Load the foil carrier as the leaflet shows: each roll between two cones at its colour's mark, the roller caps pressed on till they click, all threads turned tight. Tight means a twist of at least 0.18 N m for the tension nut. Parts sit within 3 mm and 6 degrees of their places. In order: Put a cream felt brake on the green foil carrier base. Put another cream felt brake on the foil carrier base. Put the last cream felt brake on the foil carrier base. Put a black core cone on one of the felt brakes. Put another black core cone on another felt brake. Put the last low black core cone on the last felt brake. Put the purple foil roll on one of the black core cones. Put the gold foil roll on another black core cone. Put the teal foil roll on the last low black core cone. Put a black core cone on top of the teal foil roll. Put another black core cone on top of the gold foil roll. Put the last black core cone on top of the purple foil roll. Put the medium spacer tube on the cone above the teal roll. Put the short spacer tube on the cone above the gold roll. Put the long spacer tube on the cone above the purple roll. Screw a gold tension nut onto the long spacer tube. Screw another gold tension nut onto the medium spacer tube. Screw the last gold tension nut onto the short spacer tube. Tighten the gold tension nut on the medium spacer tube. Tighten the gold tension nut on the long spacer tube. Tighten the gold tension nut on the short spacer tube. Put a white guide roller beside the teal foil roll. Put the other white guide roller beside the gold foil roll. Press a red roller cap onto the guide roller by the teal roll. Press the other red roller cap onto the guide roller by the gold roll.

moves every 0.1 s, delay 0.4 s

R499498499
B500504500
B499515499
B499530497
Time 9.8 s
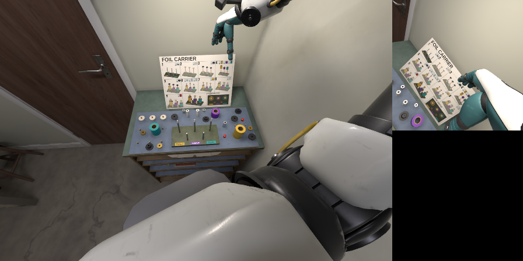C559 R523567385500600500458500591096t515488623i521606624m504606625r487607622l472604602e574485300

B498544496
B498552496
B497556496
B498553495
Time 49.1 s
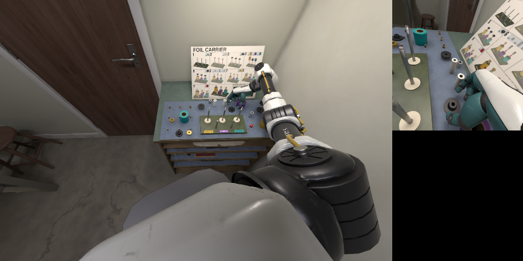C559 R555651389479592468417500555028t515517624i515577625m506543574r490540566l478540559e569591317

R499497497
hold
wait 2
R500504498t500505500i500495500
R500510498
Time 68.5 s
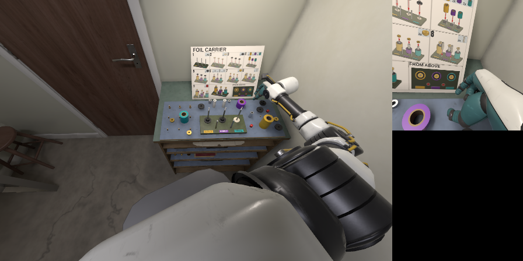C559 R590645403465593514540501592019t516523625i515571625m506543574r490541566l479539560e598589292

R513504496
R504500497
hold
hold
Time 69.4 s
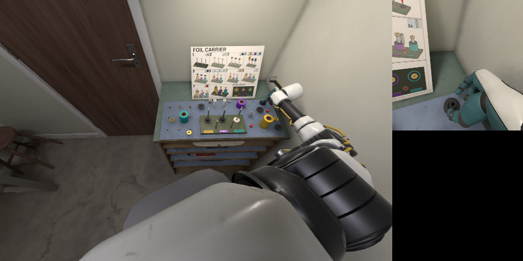C559 R607651402470593523562500579019t516523625i515571625m506543574r490541566l479539560e596591292

R498510499
R499505499
R499502498
hold
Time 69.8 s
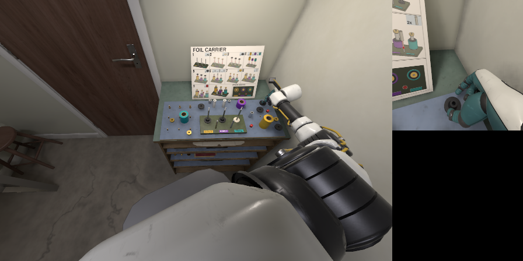C559 R607654403470593523562501578019t516523625i515571625m506543574r490541566l479539560e594593292

hold
hold
hold
Rt499506500i500494500
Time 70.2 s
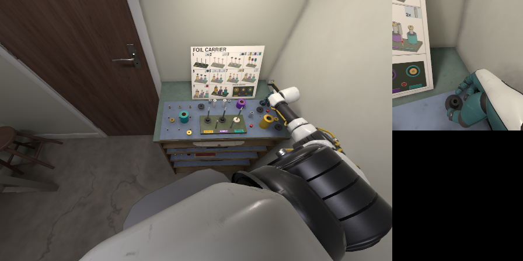C559 R607657402470593523562501578019t516523625i515571625m506543574r490541566l479539560e592595293

Rt499513500i500488500
Ri501488500
Rt500504499i500496499r500500499l500500499
Rt501507497i501494497m500500497r500500497l500500497
hold
Rt501508498i501492498m500500497r500500497l501500497
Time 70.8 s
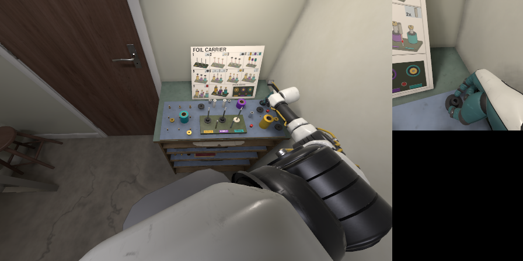C559 R607657402470593523562501578008t515531625i515563626m506543574r490541566l479539560e592595293

Rm500500497r500500497l501501498
Rm500500497l501501498
Rm500500497r500500497l500500498
hold
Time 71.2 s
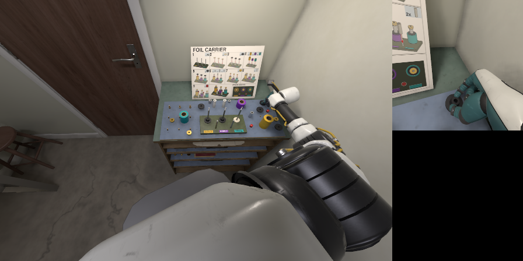C559 R607657402470593523562501578005t515532624i515562625m506543571r490540563l479539557e592595293

R499497499t501508498m500500497r500501498l500500498
R499493499
R499489499
R499485499m500501498r500501499l500501499
R498483499
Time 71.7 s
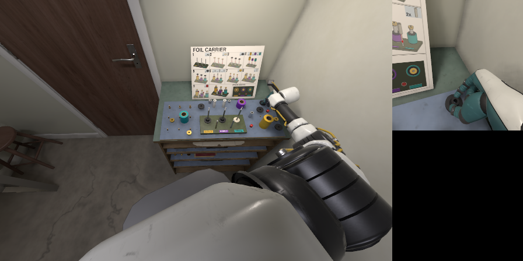C559 R607656402470593523562501578005t515532624i515561625m507544568r490540560l479540554e592595293

R491483501500501500500
R482485502500502500500
R468481499500505500500
R458476494500507500500
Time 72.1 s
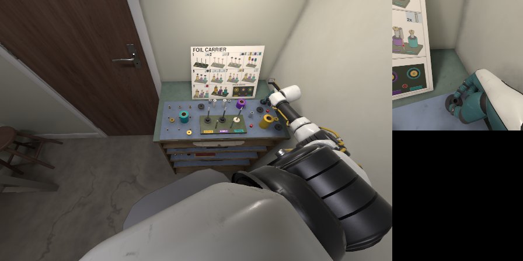C559 R607653402470593523562501578005t515532624i515562625m507544565r490541558l479540553e594593292

R453471487500509500500
R454470482500510500500
R456470478500510500500
R458471475500510500500
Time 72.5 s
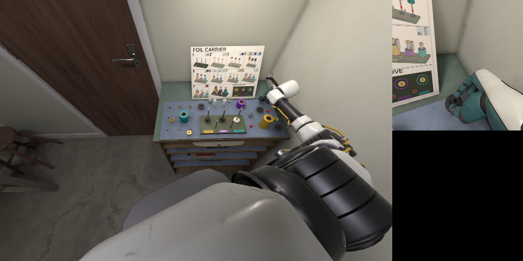C559 R600647403471593524565501576006t515532624i515562625m507545564r490542558l478541552e596592291

R459471471499509501500
R461473467499509501500
R464474463499510500500
R467477460499510500500
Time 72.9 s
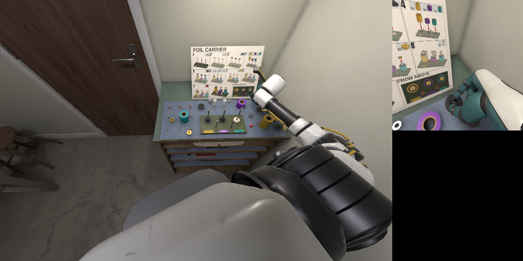C559 R582636397475593528575500567006t515532624i515562625m507545564r490542558l478541552e598591288

R473483459499509500500
R479490461499507500500
R488500470499505500500
R495507481499503500500
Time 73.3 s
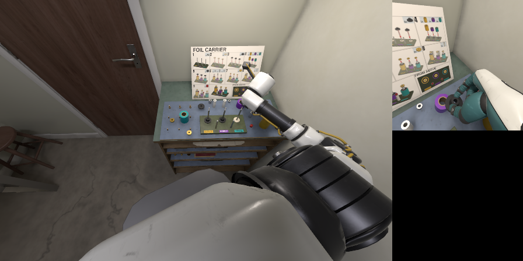C559 R567625384479593532583500555006t515532624i515562625m507545564r490542558l478541552e597595285

R498507491
hold
hold
hold
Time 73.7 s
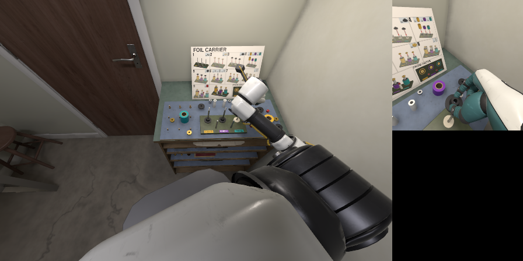C559 R559620369482592534589500546006t515532624i515562625m507545564r490542558l478541552e591604281

hold
R498499500
R497500500
hold
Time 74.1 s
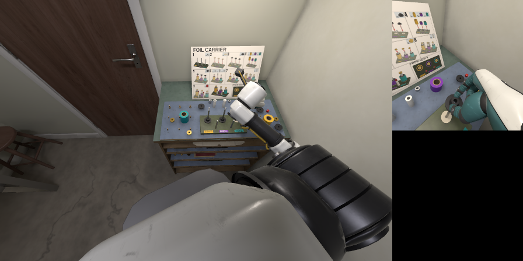C559 R559622366483593533589500545006t515532624i515562625m507545564r490542558l478541552e590605278

hold
hold
R497501500
R497504500
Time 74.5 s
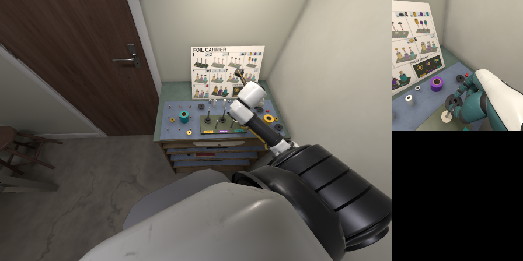C559 R558622366483593533589501545006t515532624i515562625m507545564r490542558l478541552e589606278

R497506500
R498507500
R498511500499500499500
R498516500499500498500
R498522500
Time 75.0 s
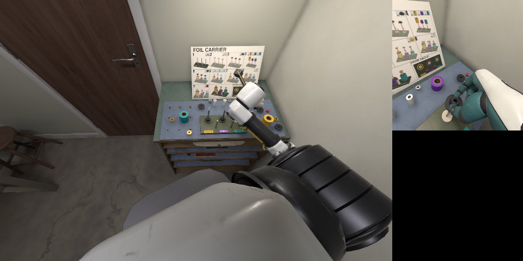C559 R558623366483593533589501545006t515532624i515562625m507545564r490542558l478541552e587608278

R498526499
R498529499
R498531500
R498530500
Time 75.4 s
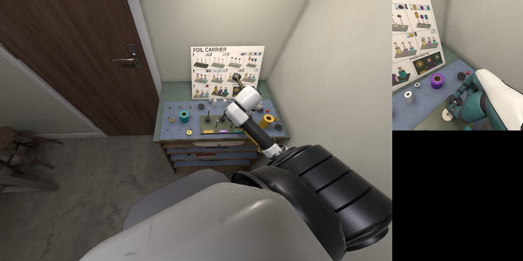C559 R558628367484593532589500545006t515532624i515562625m507545564r490542558l478541552e583612275

R499529500
R499524500
R499519499
R499510499
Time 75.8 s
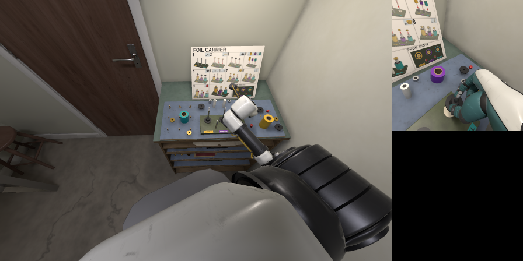C559 R558640367484593532589500545006t515533624i515562625m507545564r490542558l478541552e577617270

hold
R498499500
hold
Rt500505499i501494499
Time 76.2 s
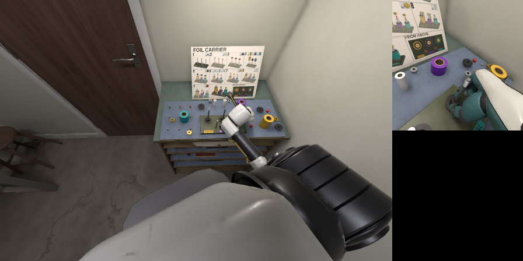C559 R558651366484593532589500545006t515533624i515562625m507545564r490542558l478541552e573620266

R499498500t500502500i500498500
R499496500t500499500i500501500
R499492500t500497500i500503500
R499486500t500495500i500505500
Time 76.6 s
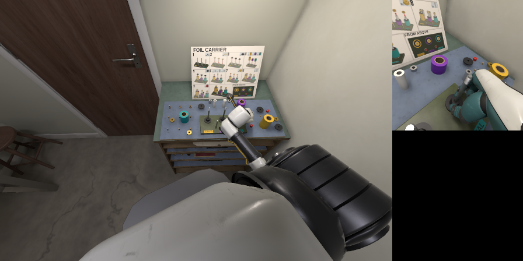C559 R558652366484593532589499545005t515533624i515562625m507545564r490542558l478541552e572620265

R499475500t500483500i500516500m500501503r500500502l500499503
R499464500t500476500i500522500m500500504l500499504
R499456501m500500506r500498506l500499503
R498455501m500500506l500500502
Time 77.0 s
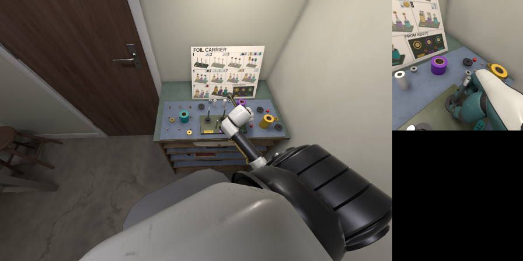C559 R558650366484593532589500545009t515531624i515565626m507545564r490542558l478541552e573620265

R495464504500499500500m500499505r500499505l500500502
R492476508500497500500m500499504
R488488516500491500500l500500502
R487496523500485500500
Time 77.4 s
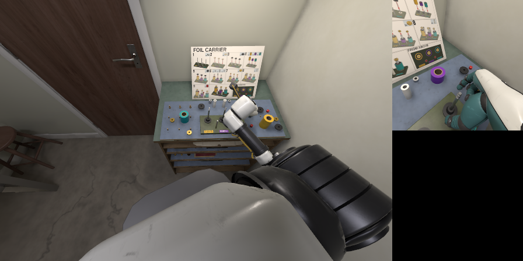C559 R558636367484593533589499545042t515508625i515586626m507545569r490541562l478540556e578616270

R490503528500482500500l501499502
R495509529500482500500
R500513528500482501500
R504515527501481501500
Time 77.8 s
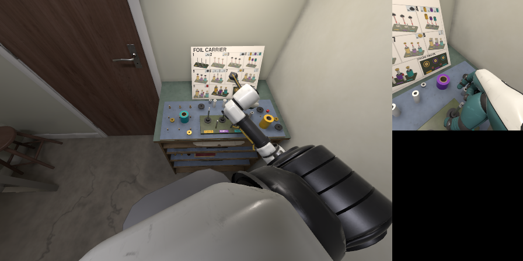C559 R554627371481593531585500552045t515506624i515587626m507544574r490540566l478540558e579614277

R508516525501481501500
R512517524501481500500
R516516522501481500500
R519516519500481501500
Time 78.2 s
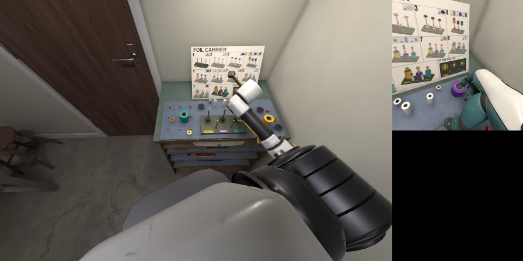C559 R553632383474593525569501572045t515506624i515587626m507544574r490540566l479539560e583610282

R522515516500482501500
R524514513501482501500
R524512508501486500500
R521509503501491500500
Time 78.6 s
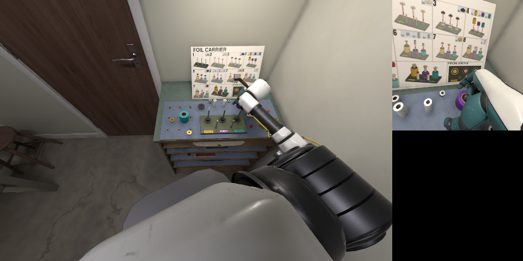C559 R558639392467593517547500588045t515506624i515587626m507544574r490540566l479539560e589603285

R512504500500496500500
hold
hold
hold
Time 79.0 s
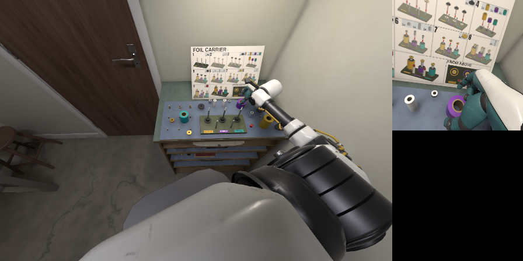C559 R567645397464593509526501597045t515506624i515587626m507544574r490540566l479539560e594596288

hold
R500499499
hold
R500498498
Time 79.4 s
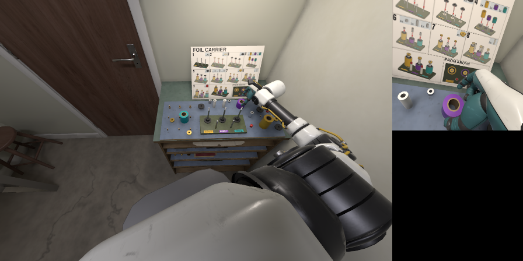C559 R569646397463593508524501597045t515506624i515587626m507544574r490540566l479539560e596594289

hold
hold
hold
R499508500
R498517500
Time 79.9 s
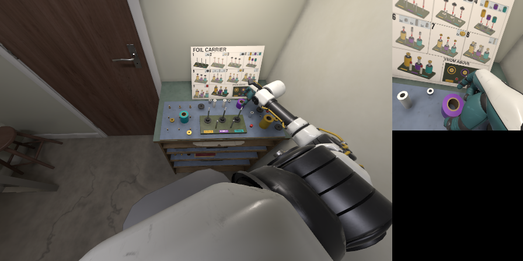C559 R569646396463593508524501597045t515506624i515587626m507544574r490540566l479539560e596593288

R498518499
R499512499
R499505499
R499501499
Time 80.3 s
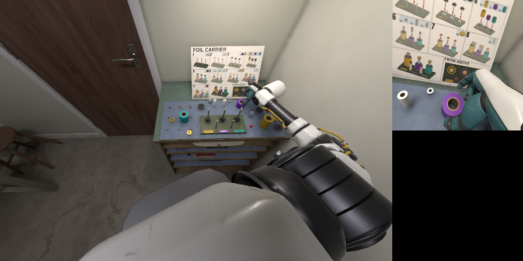C559 R570647396463593508524501597045t515506624i515587626m507544574r490540566l479539560e595594288

hold
hold
Rt500512500i500490500
hold
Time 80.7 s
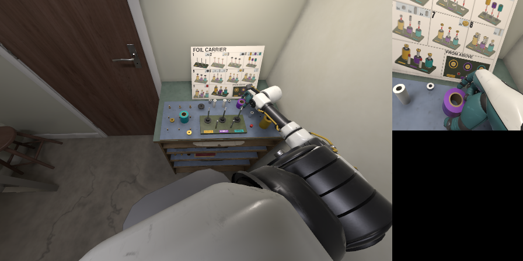C559 R569653396463593508524501597045t515506624i515587626m507544574r490540566l479539560e592599288

Rt500511500i500490500
Rt500501500i500498500
Rt500505499i500495499m500500498r500500499l500500499
Rt501509498i501491498m500500497r500500497l500500497
Rt501510498i501490498m500500497l501500497
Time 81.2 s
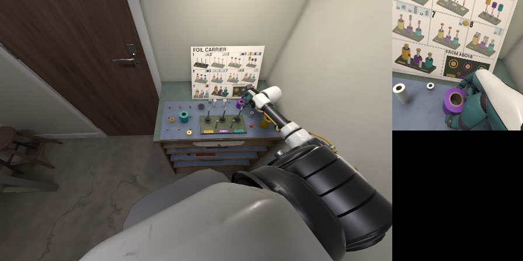C559 R569653396463593508524501597033t515514624i515580626m507544574r490540566l479539560e592599288

Rt501512499i501488499m500500497r500500497
Rm500500497r500500497l501501497
Rm500500497
Rm500500497r500500497l500500498
Ri501488498m500500497r499500497l500500498
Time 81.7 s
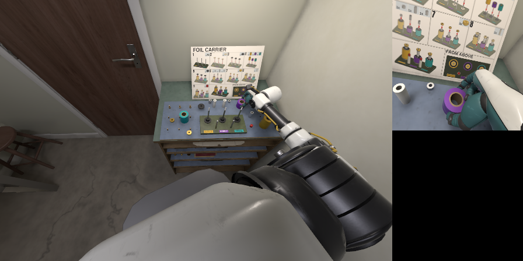C559 R569654396463593508524501597029t515517624i515577625m507544571r490540563l479539557e592599288

R499497500500499500500
R497489501501498500500m500500497r500501498l500501498
R494480502501496500500
R488473502500490500500
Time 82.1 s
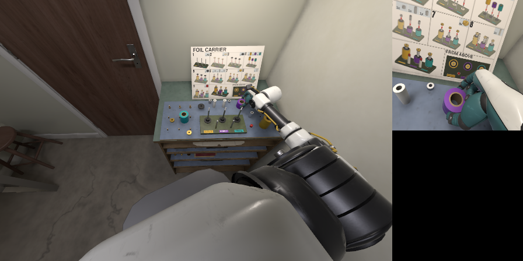C559 R569653396463593508524501597029t515517624i515577626m507544567r491540560l479540554e592599288

R481470502500484500500t501512498i501489498m500501498r499501499l500501499
R477470501500482500500
R474471498500481500500
R474473494500481500500r500501499
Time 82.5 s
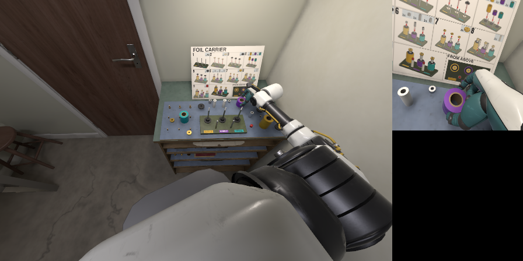C559 R568649397463593507519500598029t515517624i515577626m507544564r490541558l479540552e593597289

R473474491500481500500
R474475488500481500500
R474475486500481500500
R476476484500482500500
